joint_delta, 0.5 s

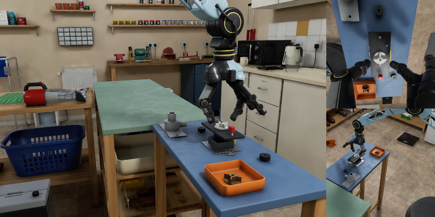R joints -29 50 -26 86 28 48 8, 817 173 970, 5 2 -100, 97 -26 4, 51, tips 0 -39 175, 30 118 162, 0 36 178, -30 119 162. Torso joints 575. Camera 283 -452 1204, 44 86 -25, 89 -46 -2

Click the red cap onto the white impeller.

R541423513647685340597501i500508494m500501500r500503497
